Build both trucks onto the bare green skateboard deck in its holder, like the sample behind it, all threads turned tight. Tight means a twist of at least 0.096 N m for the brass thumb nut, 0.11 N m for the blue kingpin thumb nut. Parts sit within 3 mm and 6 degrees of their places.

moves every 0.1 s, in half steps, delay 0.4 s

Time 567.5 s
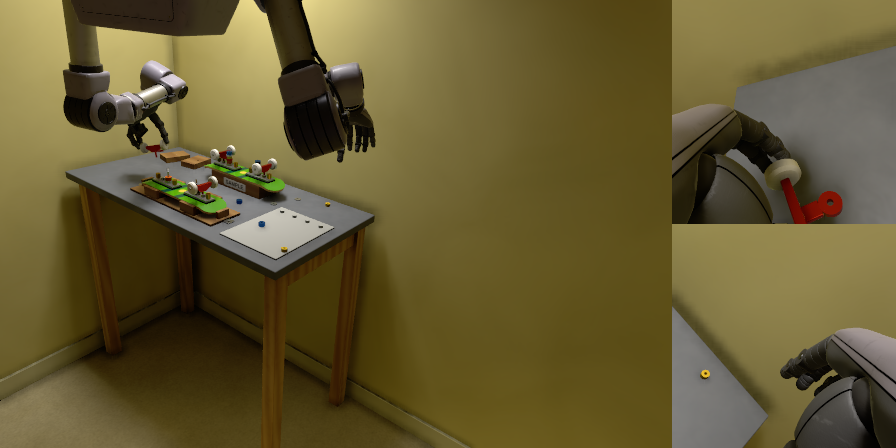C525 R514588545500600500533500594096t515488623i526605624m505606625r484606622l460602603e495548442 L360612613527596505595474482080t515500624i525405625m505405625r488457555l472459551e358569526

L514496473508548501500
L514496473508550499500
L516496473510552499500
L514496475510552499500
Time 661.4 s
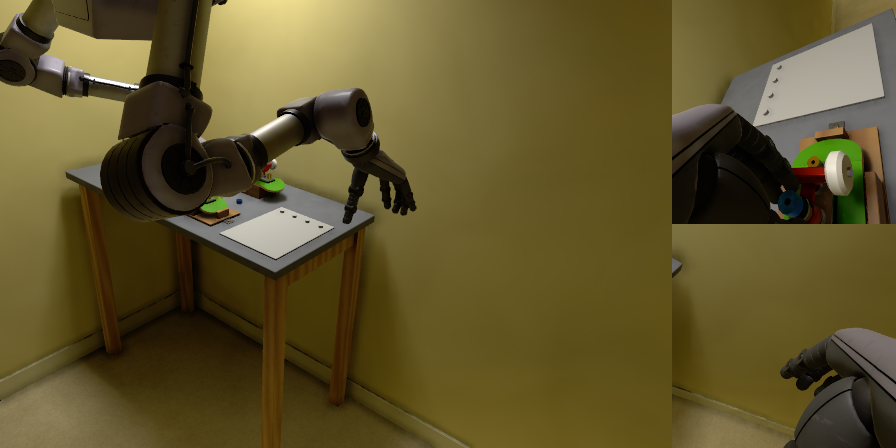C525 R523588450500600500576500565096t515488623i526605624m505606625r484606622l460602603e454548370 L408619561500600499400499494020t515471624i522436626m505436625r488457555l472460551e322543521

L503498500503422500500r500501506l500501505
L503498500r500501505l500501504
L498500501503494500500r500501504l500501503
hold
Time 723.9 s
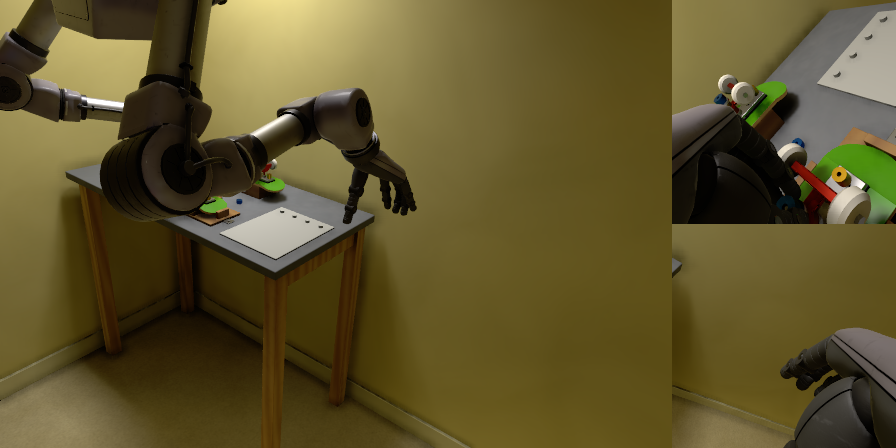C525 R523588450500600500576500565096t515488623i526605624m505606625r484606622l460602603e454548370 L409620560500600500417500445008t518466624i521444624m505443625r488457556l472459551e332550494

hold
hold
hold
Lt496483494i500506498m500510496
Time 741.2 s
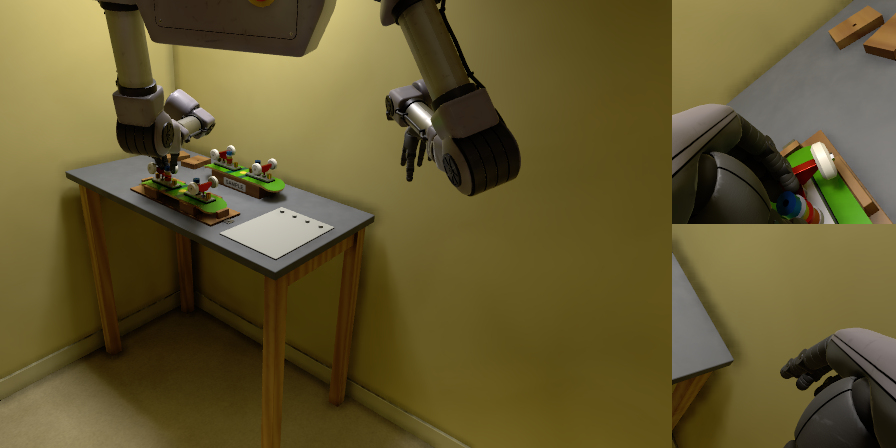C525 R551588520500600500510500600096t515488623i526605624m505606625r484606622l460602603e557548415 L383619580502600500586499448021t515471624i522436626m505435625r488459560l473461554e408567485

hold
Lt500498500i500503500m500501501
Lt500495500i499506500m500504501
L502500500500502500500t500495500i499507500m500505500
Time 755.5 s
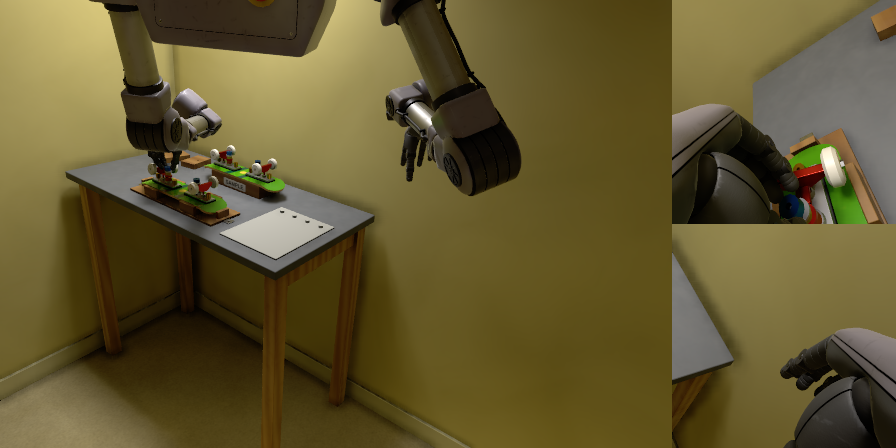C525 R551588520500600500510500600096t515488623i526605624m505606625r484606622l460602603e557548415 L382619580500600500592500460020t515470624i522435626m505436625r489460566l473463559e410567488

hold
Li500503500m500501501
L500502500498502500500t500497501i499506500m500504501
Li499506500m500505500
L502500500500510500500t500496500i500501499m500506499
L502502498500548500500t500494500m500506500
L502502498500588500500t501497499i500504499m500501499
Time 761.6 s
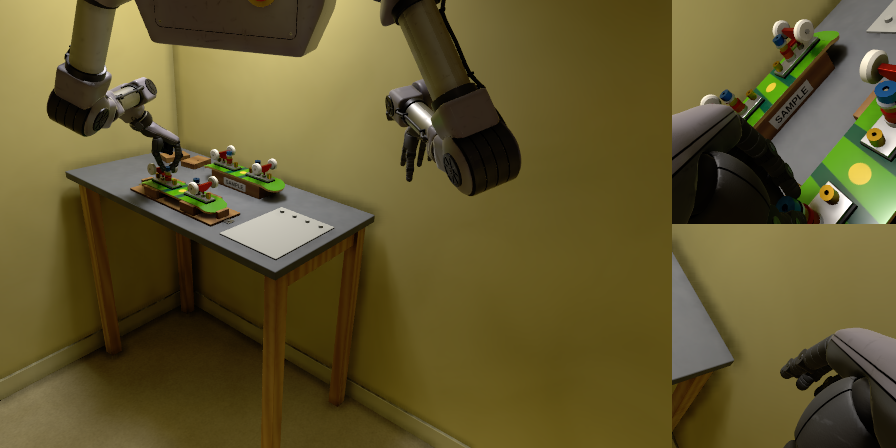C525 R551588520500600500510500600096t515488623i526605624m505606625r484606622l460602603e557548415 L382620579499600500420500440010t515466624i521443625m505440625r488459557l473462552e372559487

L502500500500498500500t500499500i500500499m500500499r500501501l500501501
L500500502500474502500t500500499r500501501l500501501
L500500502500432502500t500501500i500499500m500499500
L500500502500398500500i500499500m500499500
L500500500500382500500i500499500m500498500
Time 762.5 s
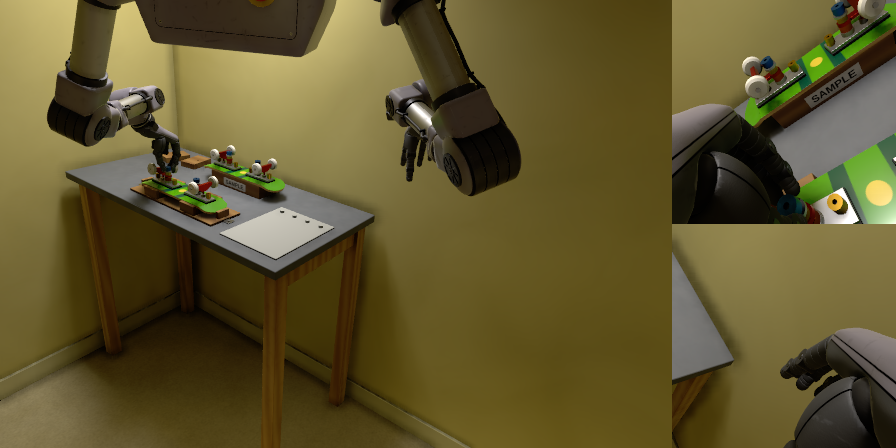C525 R551588520500600500510500600096t515488623i526605624m505606625r484606622l460602603e557548415 L382619579500600499469499405015t515468624i522439625m505437625r488458557l473461552e380564477

L502500502500380502500i500499500m500501500r500501504l500501504
L500500502500380502500i500499500r500501504l500501503
L500498502499404504500i500499500r500501505l500501504
L500498502499448504500t500501500r500501505l500501503
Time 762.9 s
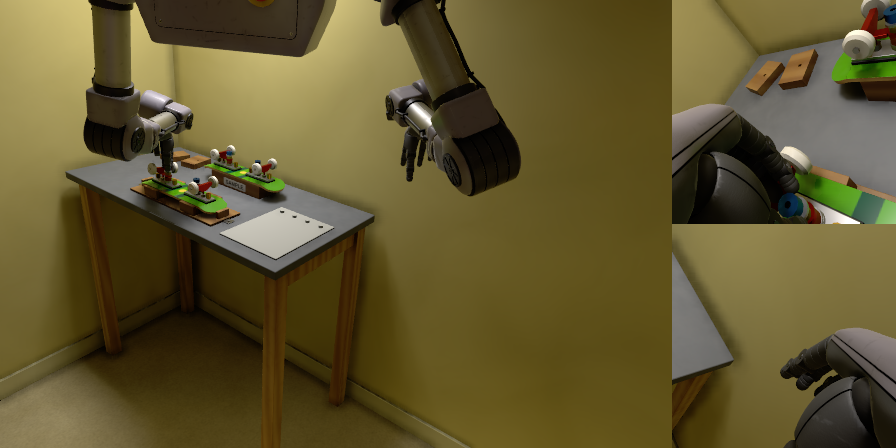C525 R551588520500600500510500600096t515488623i526605624m505606625r484606622l460602603e557548415 L382619580501600500540499408019t515470624i522437625m505435625r488458557l473461552e395568475

L500500498498484502500i500499500l500500503
Lm500499500r500500503l500500502
L500500500
Ll500500501
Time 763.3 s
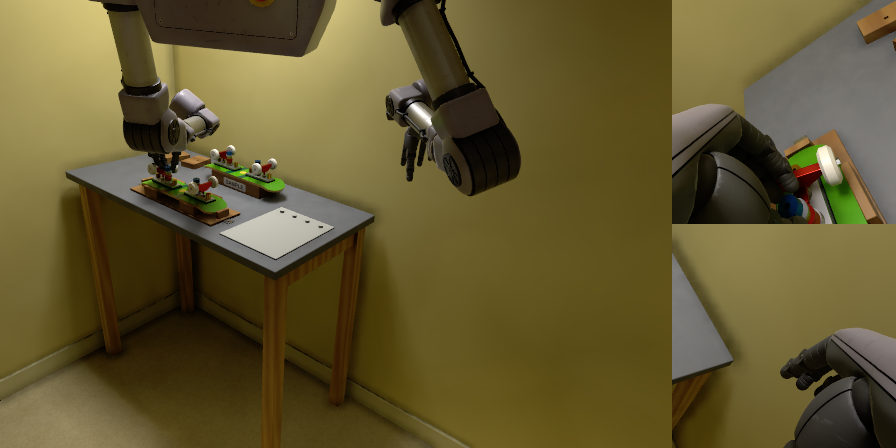C525 R551588520500600500510500600096t515488623i526605624m505606625r484606622l460602603e557548415 L382619580500600501591500459019t515470624i522436625m505436625r489460563l473462557e410567488

hold
Lt500497500i500503500m500503500
L500500500500502500500t500496500i500504500m500504500
L500502500i500504500m500504500
L500502500500502500500t500497500i500504500m500504500
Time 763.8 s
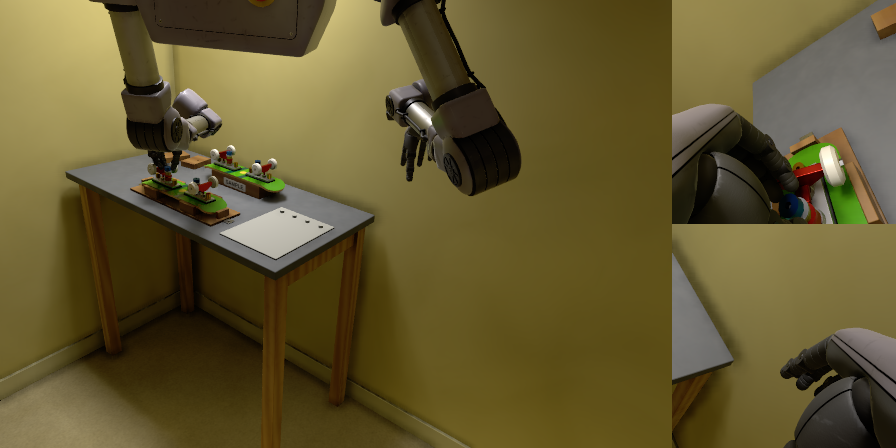C525 R551588520500600500510500600096t515488623i526605624m505606625r484606622l460602603e557548415 L382619580500600500592500460021t515471624i522435625m505435625r489460566l473462559e410566488

L500502500500526500500t500501500i500499500m500504500
L500502498500570500500t500499500i500501500m500500499
L501502496500604500500t501493498i500503499m500502499r500500499l500500499
L502500498500616500500t501490497i500505498r500500497l500500497
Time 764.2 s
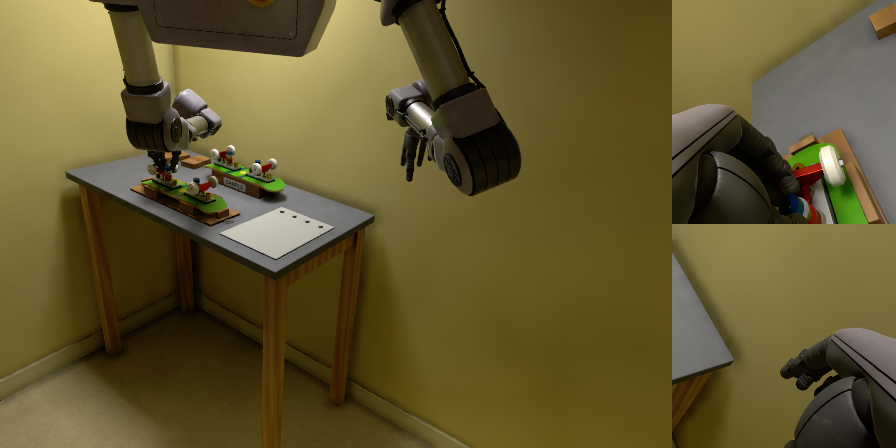C525 R551588520500600500510500600096t515488623i526605624m505606625r484606622l460602603e557548415 L382619580500600500591500459014t515468624i522439625m505439625r489460566l473462559e410566488

L500498498500620498500t500490497i500506498m500504499
L500498498500616498500t500490497m500505498r500500497l500500498
L500498498502618498500i499506498r500500497l500500498
L500500500500618498500t501490497l500500498
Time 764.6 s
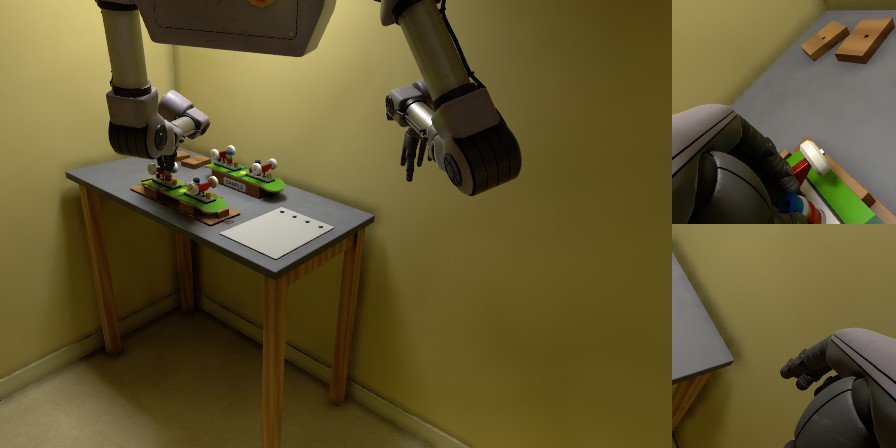C525 R551588520500600500510500600096t515488623i526605624m505606625r484606622l460602603e557548415 L382620580499600499559500419012t516467624i522439625m505440625r489460565l473462559e404568480

L498500500500620498500r500500497l500500498
L498498500498618498500l500499498
L500498500500594498500r500499497l500499498
L500498500500550498500
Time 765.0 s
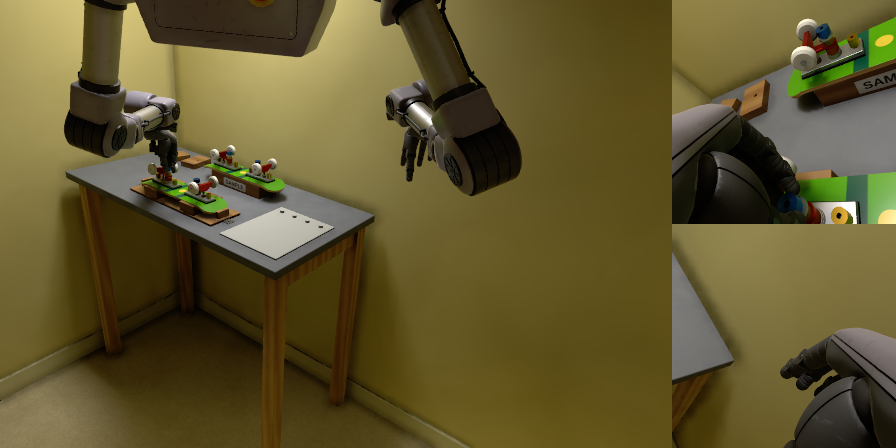C525 R551588520500600500510500600096t515488623i526605624m505606625r484606622l460602603e557548415 L382620579499600500471499404011t515466624i522440625m505440625r489460561l473462555e381564476

L500498500498516498500r500499498l500499498
hold
hold
Lr500498499l500499499
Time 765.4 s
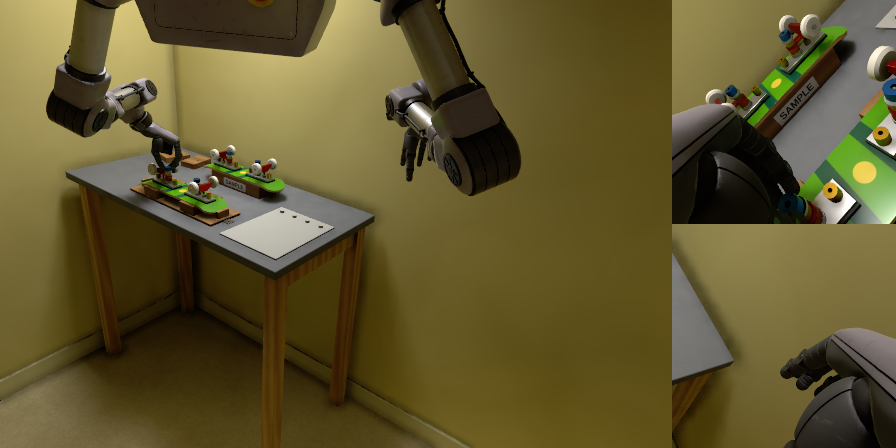C525 R551588520500600500510500600096t515488623i526605624m505606625r484606622l460602603e557548415 L382620579499600501421500439011t516466624i522440625m505441625r488459558l473461553e373559486

L500498500
hold
hold
hold
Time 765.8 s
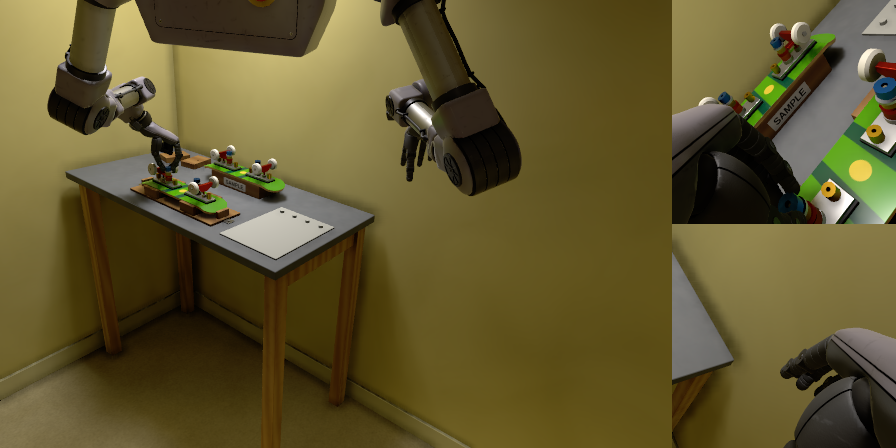C525 R551588520500600500510500600096t515488623i526605624m505606625r484606622l460602603e557548415 L382620579500600500419500441011t516466624i522440625m505440625r488457556l472460551e372559488

hold
hold
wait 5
L500498500500498500500t500493498i500504499m500503499
L500498500500490500500t500498500i500501500m500501500
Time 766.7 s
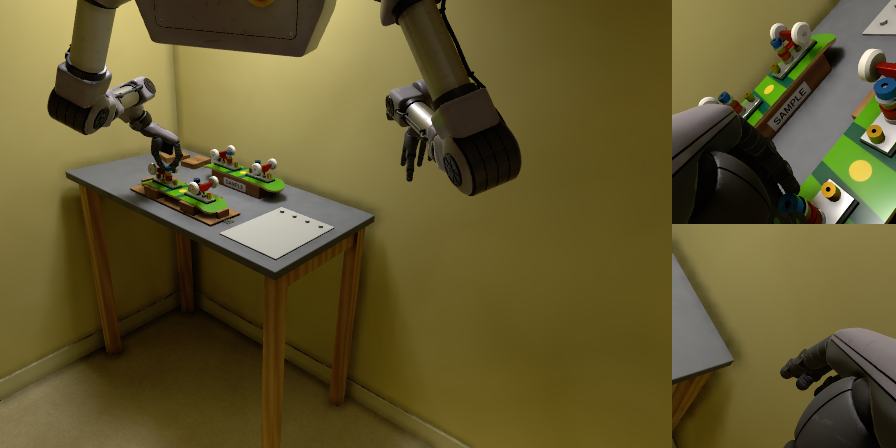C525 R551588520500600500510500600096t515488623i526605624m505606625r484606622l460602603e557548415 L382620579500600500419500441011t516466624i522440625m505440625r488457556l472460551e372559488

L502498500500454500500t500501500i500499500m500499500
L504498501500412500500
L504500499500386500500i500499500m500499500
L502500500502380500500t500501500i500499500m500499500
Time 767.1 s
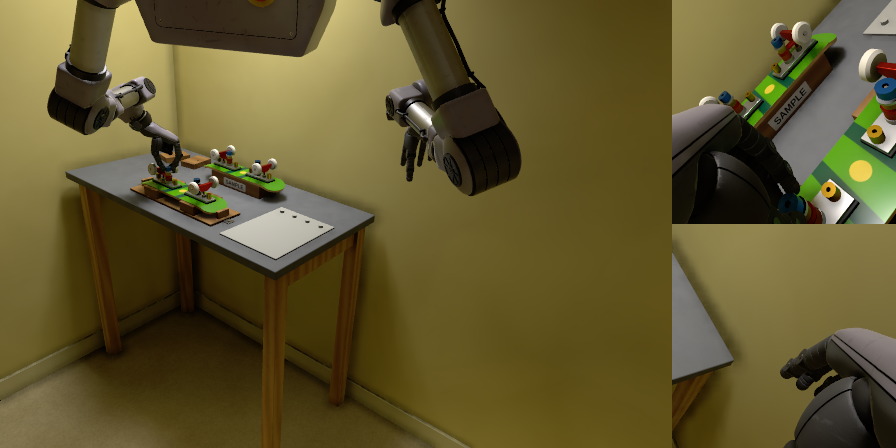C525 R551588520500600500510500600096t515488623i526605624m505606625r484606622l460602603e557548415 L382620579500600500421500439012t515467624i522439625m505440625r488457556l472460551e372559488

L502498502502380502500t500501500i500498500m500498500
L502498502502382502500i500499500
L502500502500382502500t500501500m500498500r500501502l500501501
L500500502500382502500t500501500r500501505l500501504
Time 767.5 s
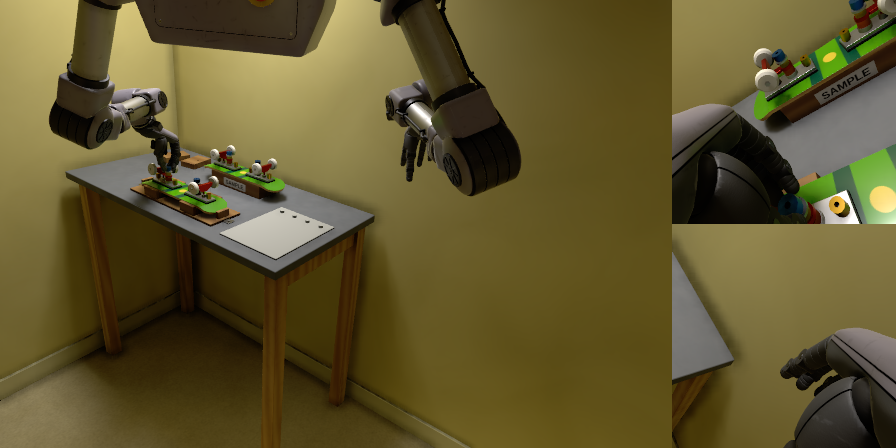C525 R551588520500600500510500600096t515488623i526605624m505606625r484606622l460602603e557548415 L382619579500600499479499402015t515468624i522438625m505438625r488457556l472460551e382565476

L501500504500380502500t500501500i500499500r500501505l501502505
L502500502500388502500t500501500r500501505l500502505
L500498502499424504500r500501504l500501504
Lr500502504l500500503
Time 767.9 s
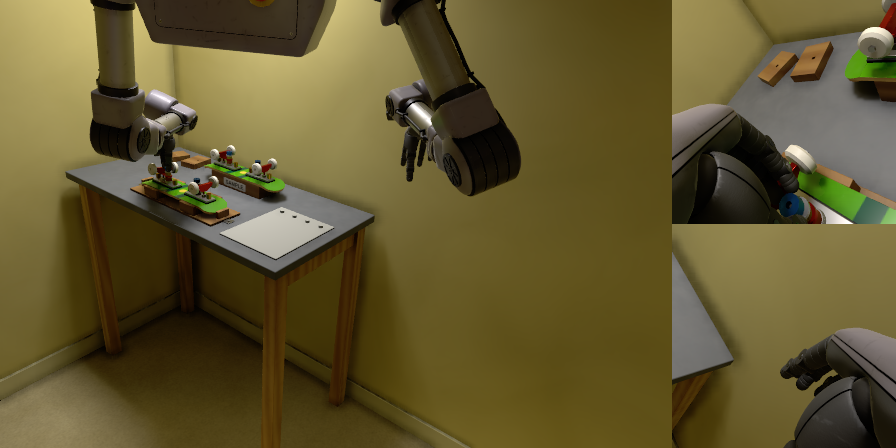C525 R551588520500600500510500600096t515488623i526605624m505606625r484606622l460602603e557548415 L382619579501600499550499413018t515469624i522437625m505436625r488457557l472460551e397568476

L498502498498494502500t500501500r500501503l500500502
hold
Lr500500501l500500501
hold
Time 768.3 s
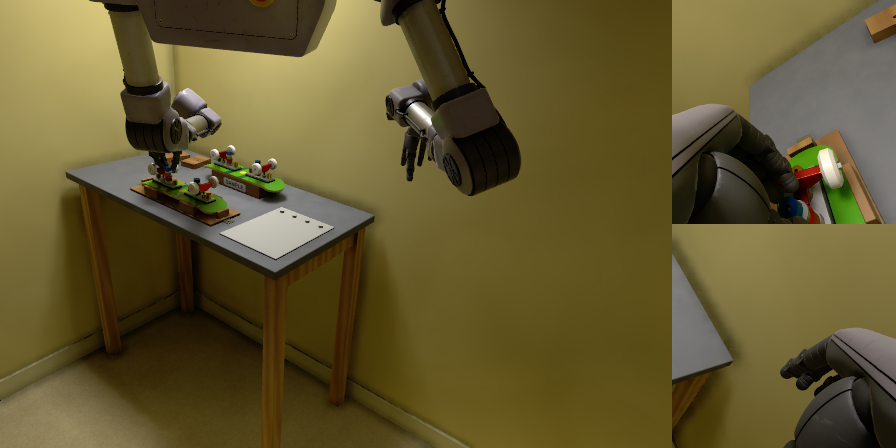C525 R551588520500600500510500600096t515488623i526605624m505606625r484606622l460602603e557548415 L383619580500600500591500460019t515470624i522436625m505436625r489459563l473462558e410567487

hold
hold
L500502498
hold
hold
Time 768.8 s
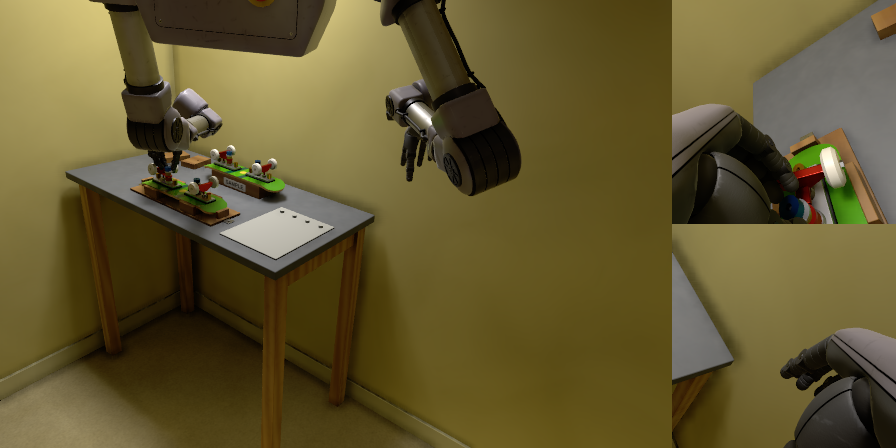C525 R551588520500600500510500600096t515488623i526605624m505606625r484606622l460602603e557548415 L383619580500600500592500460020t515471624i522436625m505436625r489460566l473462560e410566488

hold
Lt500499500i500501500m500501500
L500500502500502500500t500496500i500505500m500505500
hold
L500500500500510500500t500496500i500505500m500505500
L500502498500548500500t500501500i500501500m500501500
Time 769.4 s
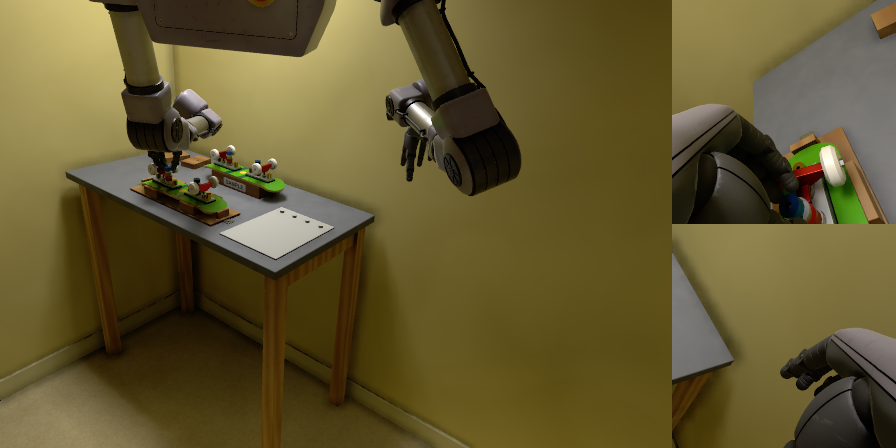C525 R551588520500600500510500600096t515488623i526605624m505606625r484606622l460602603e557548415 L383619580500600500592500460020t515471624i522436625m505436625r489460566l473462560e410567488

L500502498500590500500t501495499i500502499m500502499r500500499l500500499
L501502496500612500500t501490497i500504498m500504498r500500497l500500497
L500500498500618498500t501488496i499507497m500505497
L500498498500620498500r500500497l500500498
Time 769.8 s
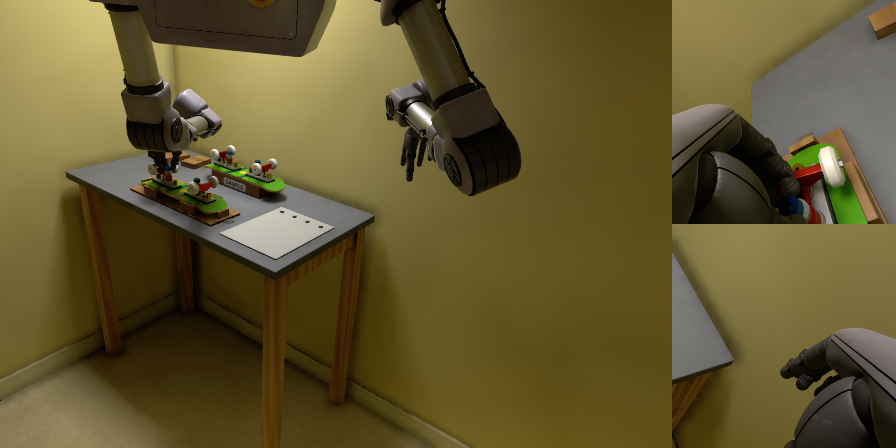C525 R551588520500600500510500600096t515488623i526605624m505606625r484606622l460602603e557548415 L383619580500600500591500458014t515469624i522439626m505440626r489460566l473462560e410567488

L500498498502618498500t500490497m500506498r500500497l500500498
L500498498502618498500l500500498
L500498500500620498500r500500497l500500498
L500500500498618498500
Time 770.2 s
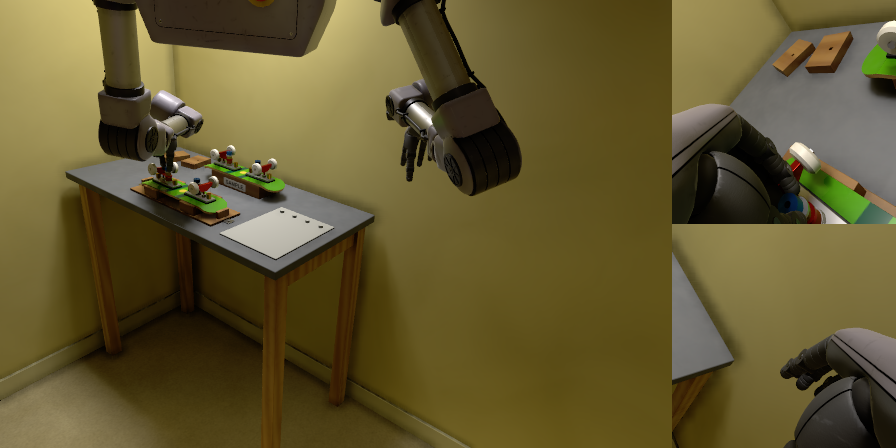C525 R551588520500600500510500600096t515488623i526605624m505606625r484606622l460602603e557548415 L382620579500600499532499405010t516466624i522440625m505441625r489460563l473462557e394568475

L498498500498614498500r500499497l500499498
L500496500501574496500
L500498500500532498500
Li500506499m500505498r500499499l500499498
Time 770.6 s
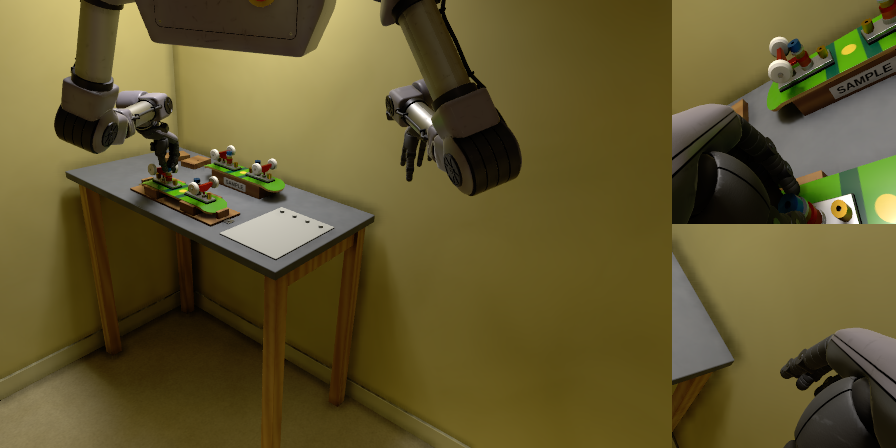C525 R551588520500600500510500600096t515488623i526605624m505606625r484606622l460602603e557548415 L382620579499600500452499412010t515467624i522440625m505442625r489460559l473462554e376562481

hold
L500498500
hold
hold
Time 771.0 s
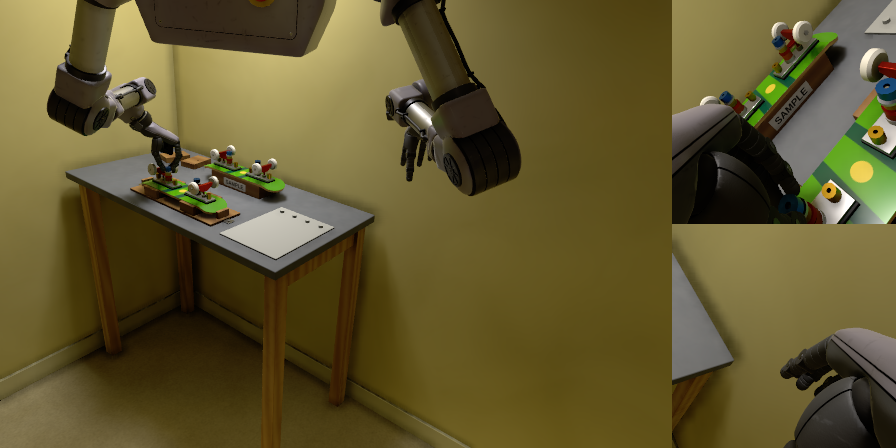C525 R551588520500600500510500600096t515488623i526605624m505606625r484606622l460602603e557548415 L382620579499600501420500440010t515467624i522440625m505442625r488459557l473461553e372559488

L500498500
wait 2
L500498500500498500500t500494499i500503499m500503499
L500498500500490500500t500501500i500501500m500501500
L500498500500454500500i500499500m500499500
L502500500500412500500
L502500498500388500500t500500499i500499500m500499500
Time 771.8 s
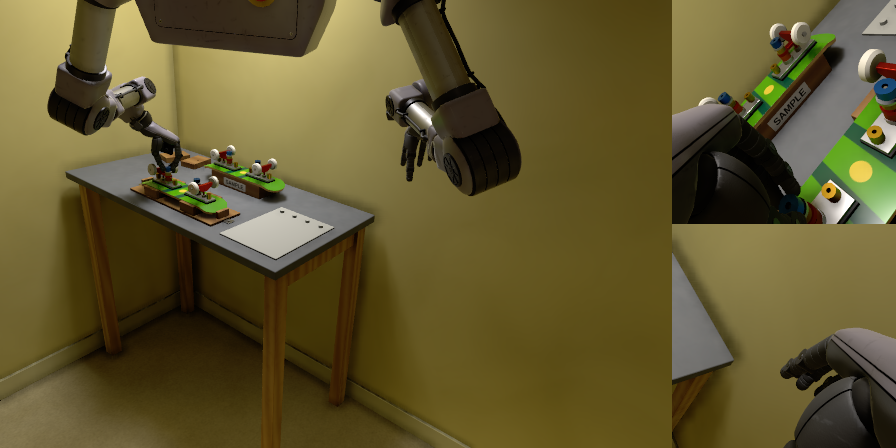C525 R551588520500600500510500600096t515488623i526605624m505606625r484606622l460602603e557548415 L382620579500600500420500441011t515467624i522441625m505442625r488458557l472460551e372559488

L504500501500382500500t500501500i500499500m500499500
L502500502502380500500t500503500i500497500m500498499
L502500500502382502500t500502500m500498499
L500500500500380502500t501500500
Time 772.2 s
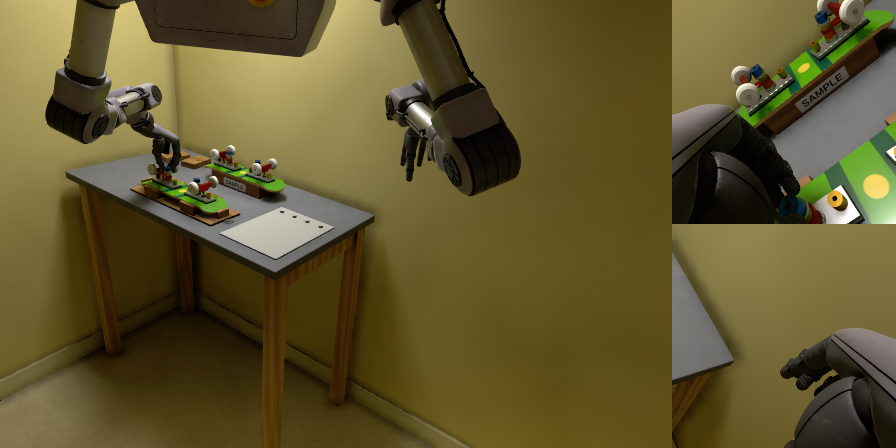C525 R551588520500600500510500600096t515488623i526605624m505606625r484606622l460602603e557548415 L382619579500600499450499413014t515469624i522439626m505440626r488458557l472460551e375561481

L502500502500380502500t500499500i500499500m500498500r500501504l500501504
L501500504500378502500r500501505
L500500502499388504500t500500501r500501505l500501505
L500496502499426504500r500501505l500501504
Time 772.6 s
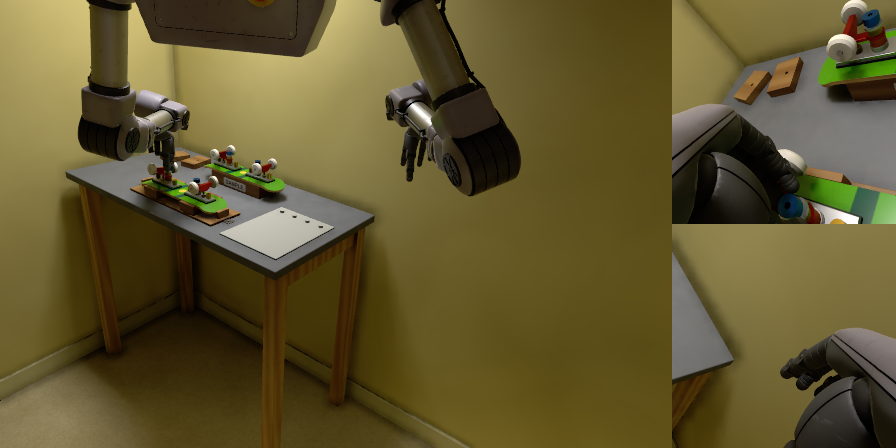C525 R551588520500600500510500600096t515488623i526605624m505606625r484606622l460602603e557548415 L383619579501600499530499405019t515471624i522436626m505437625r488458557l472460551e392567475

Lt500501500r500501504l500501504
hold
hold
Lr500500501
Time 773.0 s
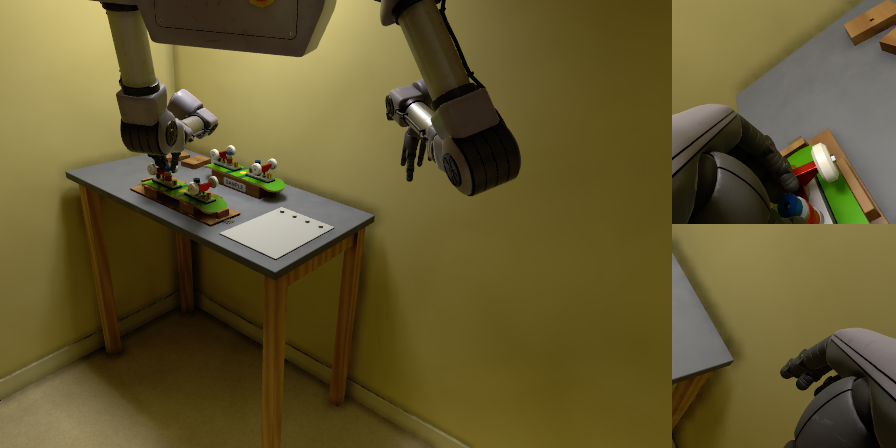C525 R551588520500600500510500600096t515488623i526605624m505606625r484606622l460602603e557548415 L383619580501600500589499455020t515470624i522436626m505436625r489459562l473462556e408567485

hold
L500502500
hold
hold
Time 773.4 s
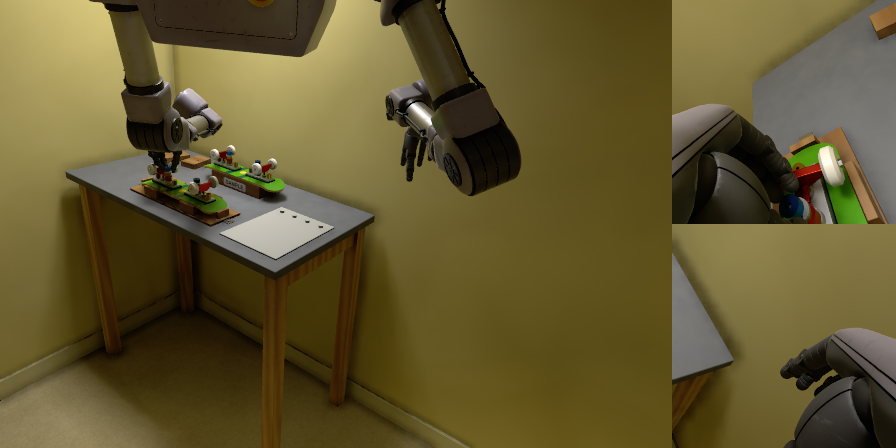C525 R551588520500600500510500600096t515488623i526605624m505606625r484606622l460602603e557548415 L383619580500600500592500460020t515471624i522436626m505436625r489460566l473463559e410567488

hold
L498502500t500497500i500504500m500503500
Lt500495500i499506500m500504500
Li499506499m500504500
L500500500500510500500t500496500m500504500
L502500500500548500500t500499500m500501500
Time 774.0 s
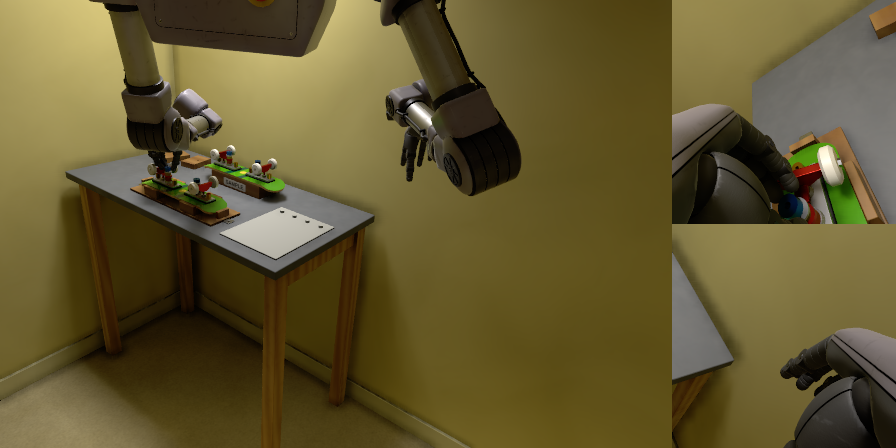C525 R551588520500600500510500600096t515488623i526605624m505606625r484606622l460602603e557548415 L383619580500600500592500460019t515470624i522437626m505437625r489460566l473463559e410566488

L502502498500590500500t500494498i500504499m500502499r500500499
L501502496500612500500t501489497i499506499m500504498r500500497l500500498
L499500496500618498500t501487496i499507498m500506497
L498500498500620498500r500500497l500500497
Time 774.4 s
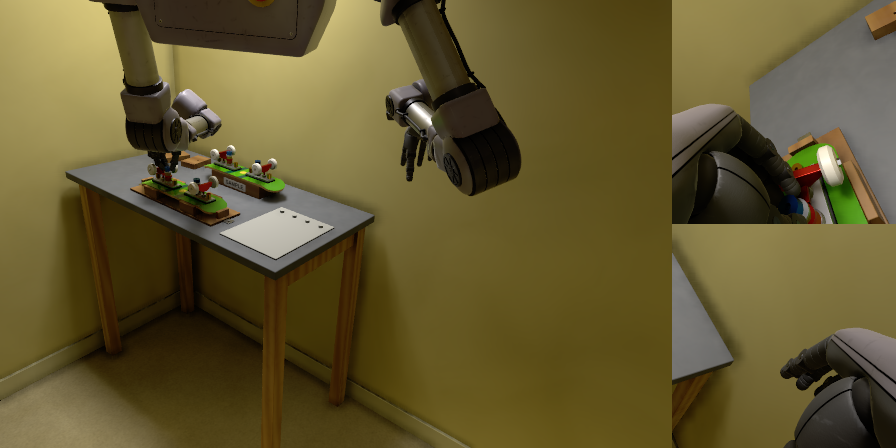C525 R551588520500600500510500600096t515488623i526605624m505606625r484606622l460602603e557548415 L383619580500600499586500448013t515468625i522440625m505440626r489460566l473463559e408567485

L498500498502622498500i499508497r500500497
L500500498502618498500t500488496r500500497l500500498
L498500498500618498500r500500497l500500498
L498500500498618498500
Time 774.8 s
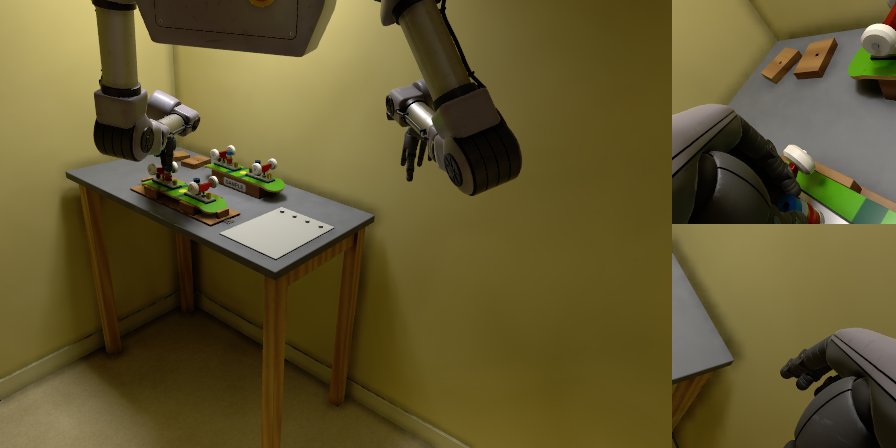C525 R551588520500600500510500600096t515488623i526605624m505606625r484606622l460602603e557548415 L383620579500600499532499405011t516466624i521441626m505440625r489460563l473463557e399568476

L498498500500612498500r500499497l500499498
L500498500500572498500
L500498500500532498500
Lt499490497i500506498m500504499r500499499l500499498
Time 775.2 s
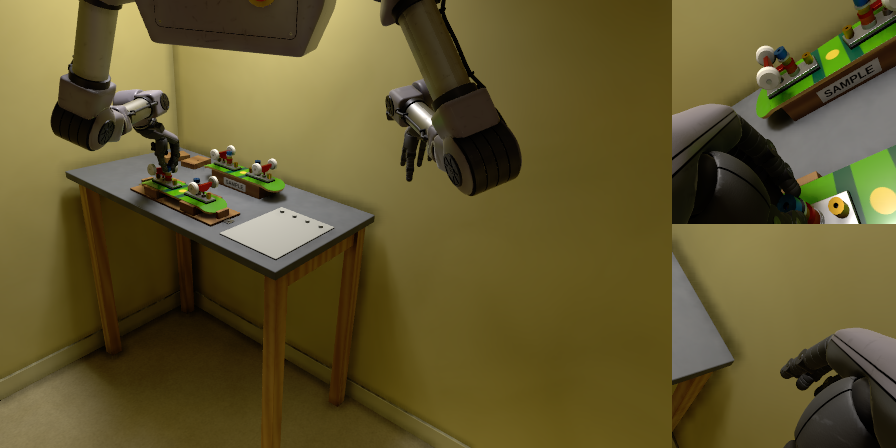C525 R551588520500600500510500600096t515488623i526605624m505606625r484606622l460602603e557548415 L382620579499600499442499418010t516466624i521442625m505441624r489460559l473463554e375562481

Lt499492498i500505499m500503499
Lr500498499
Ll500499499
hold
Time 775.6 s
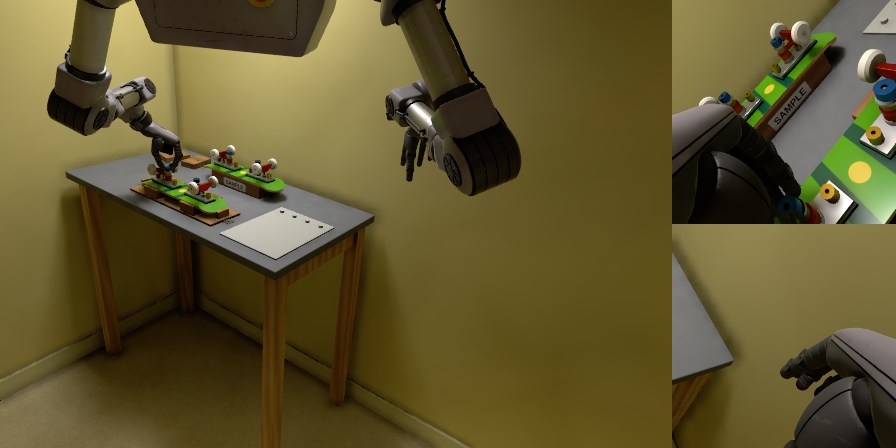C525 R551588520500600500510500600096t515488623i526605624m505606625r484606622l460602603e557548415 L382620579499600501420500441010t516466624i521442625m505441625r488459557l473462553e372559488

hold
hold
hold
hold
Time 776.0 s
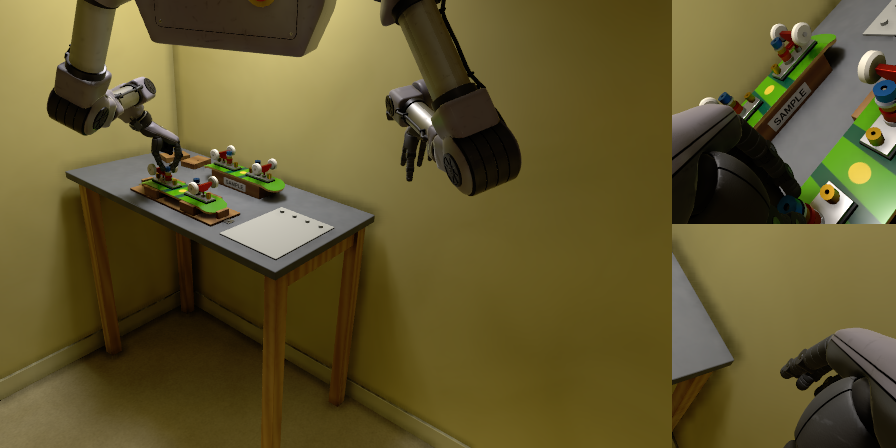C525 R551588520500600500510500600096t515488623i526605624m505606625r484606622l460602603e557548415 L382619579500600500420500440011t515467624i521442626m505440625r488457556l472460551e372559488

hold
hold
Lt500494498i500503499m500502499
L500500500500492500500t500499500i500501500m500501500
L500500500500452500500t500501500i500499500m500499500
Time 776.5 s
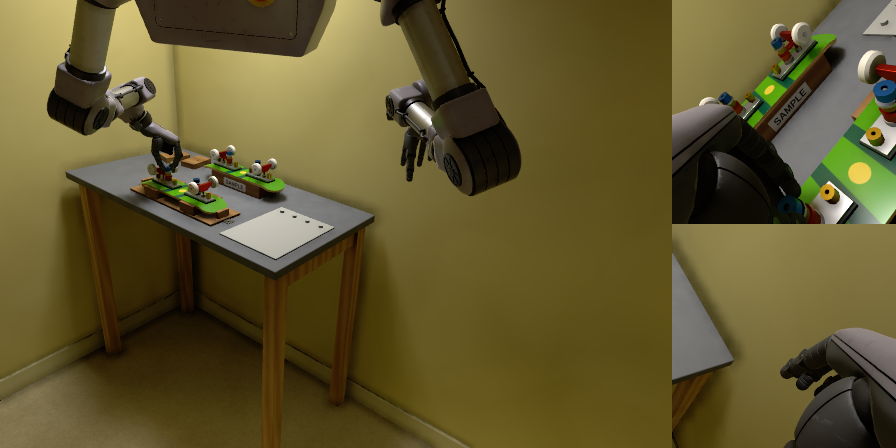C525 R551588520500600500510500600096t515488623i526605624m505606625r484606622l460602603e557548415 L382619579500600500420500440011t515467624i521442626m505440625r488457556l472460551e372559488

L500500502500412500500
L500502500500388500500t500501500i500499500m500499500
L500500502500382500500i500499500m500499500
L500500500500380500500t500503500i500497500m500497500
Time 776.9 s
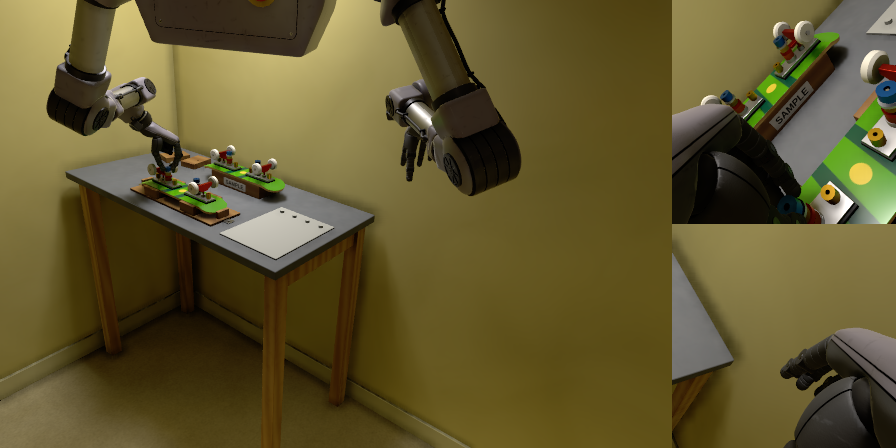C525 R551588520500600500510500600096t515488623i526605624m505606625r484606622l460602603e557548415 L382619579500600500428500431013t515468625i522440626m505440625r488457556l472460551e373560485

L502498502502382502500i500497499m500497499
L500500502499382504500
L502500502500382502500m500501500r500501501l500500501
L500500502500378502500i500498500m500501501r500502505l500501504
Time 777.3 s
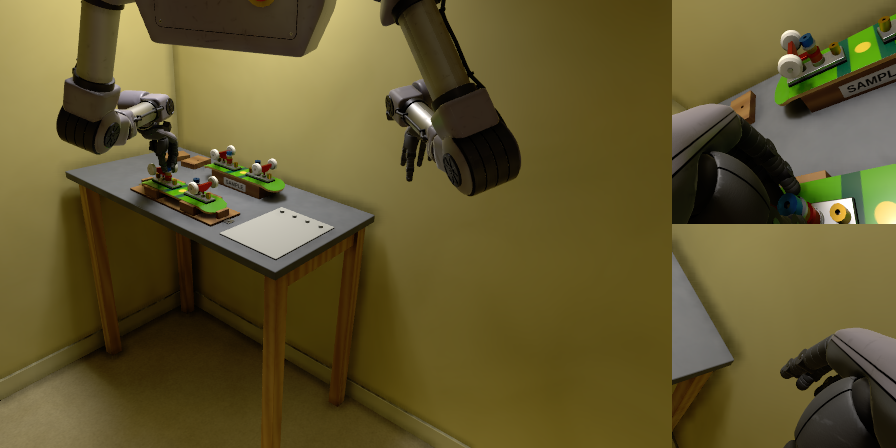C525 R551588520500600500510500600096t515488623i526605624m505606625r484606622l460602603e557548415 L382619579501600499490499401016t515469625i522438626m505438625r488457556l472460551e382565476

L500500502499386504500i500499500r500503506l501502505
L500498502499424504500r500502506l501502506
Lm500499500r500501505
Lr500500504l500500503
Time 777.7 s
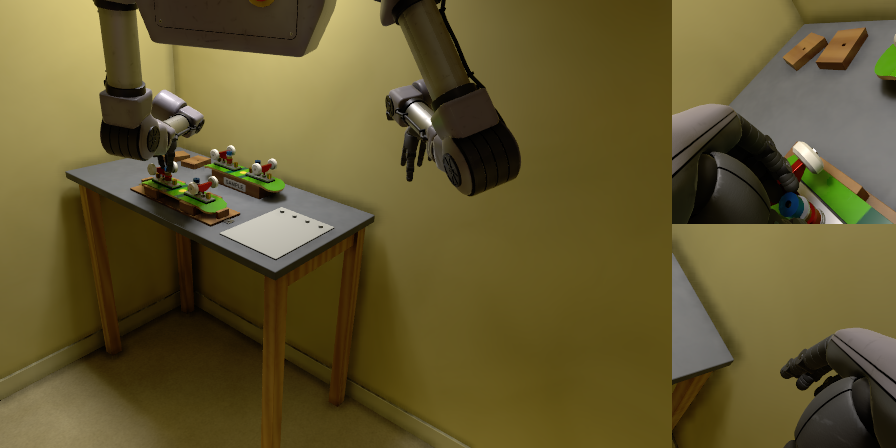C525 R551588520500600500510500600096t515488623i526605624m505606625r484606622l460602603e557548415 L382619580502600500566499425020t515471624i522436625m505436625r488458556l472460551e401568478

hold
Lt500498500i500501500m500503500l500500501
Lt500495500i500505500m500506500
Lt500495500
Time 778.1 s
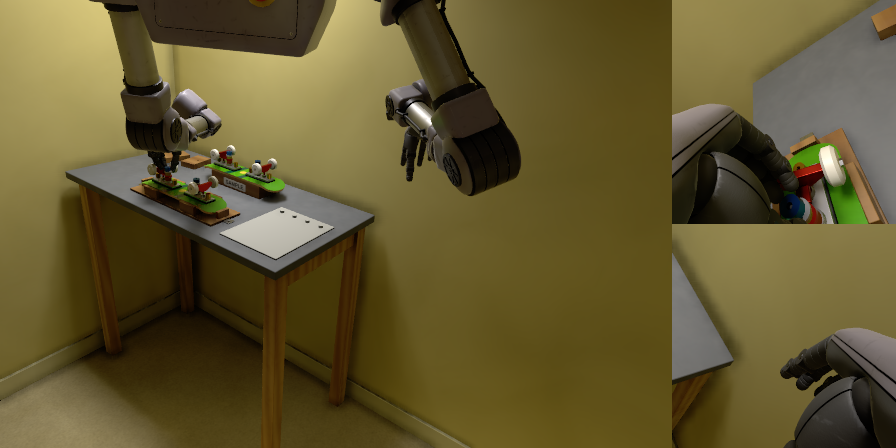C525 R551588520500600500510500600096t515488623i526605624m505606625r484606622l460602603e557548415 L382619580500600500592500460021t515471624i522435625m505436626r489460564l473462558e410567488

L500500502500502500500t500495500i500505500m500506500
L500502500500510500500t500499500i500501500m500502499
L502502500500548500500t501494498i500502499m500503498
L502502498498588500500t501489496i500504498m500505497r500500497l500500498
